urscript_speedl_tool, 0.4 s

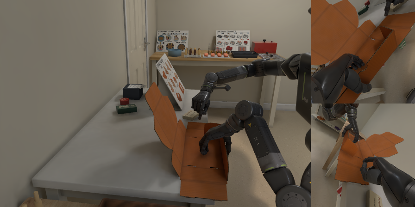R 221 495 1130, -17 94 -29, -47 -34 -82, 0, tips 33 78 94, 29 110 121, 5 40 64, -10 38 59, -22 38 55. L 228 512 830, 1 100 -1, 87 -1 -49, 63, tips 15 -7 124, 21 -85 126, 4 -86 126, -13 -86 121, -28 -89 109. Base. Camera 1330, 0 35 94, 100 1 0

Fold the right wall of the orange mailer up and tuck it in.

speedl(in_tool([-0.153, 0.032, 0.046, 0.02, -0.06, 0.17]), a=5) # right
rq_move(255) # right
set_thumb([0.000, 0.000, 0.000]) # right
set_index([0.000, 0.000, 0.000]) # right
set_middle([0.000, 0.000, 0.000]) # right
set_ring([0.000, 0.000, 0.000]) # right
set_little([0.000, 0.000, 0.000]) # right
speedl(in_tool([0.000, 0.000, 0.000, 0.00, 0.00, 0.00]), a=5) # left
rq_move(76) # left
set_thumb([0.000, -0.003, 0.000]) # left
set_index([0.000, 0.000, 0.000]) # left
set_middle([0.000, 0.000, 0.000]) # left
set_ring([0.000, 0.000, 0.000]) # left
set_little([0.000, 0.000, 0.000]) # left
set_base([0.000, 0.000, 0.000])
